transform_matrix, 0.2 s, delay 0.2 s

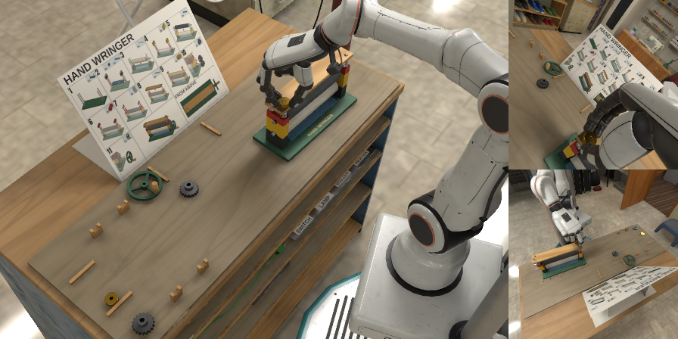R 466 -215 195, 0 1 -100, 100 2 0, 19, tips 22 45 176, 33 85 177, 8 87 177, -14 60 81, -31 59 73. Camera 212 754 1172, 20 -59 -78, -94 -33 1
matrix: -0.020 1.000 -0.003 0.466 1.000 0.020 0.009 -0.215 0.009 -0.002 -1.000 0.195; gripper: 0.019; thumb: 0.022 0.045 0.176; index: 0.033 0.085 0.177; middle: 0.008 0.087 0.177; ring: -0.014 0.060 0.081; little: -0.031 0.059 0.073

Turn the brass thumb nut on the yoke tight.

matrix: 0.359 0.933 -0.001 0.467 0.933 -0.359 0.003 -0.215 0.002 -0.002 -1.000 0.195; gripper: 0.005; thumb: 0.023 0.067 0.169; index: 0.031 0.076 0.174; middle: 0.008 0.076 0.172; ring: -0.015 0.061 0.079; little: -0.031 0.059 0.072
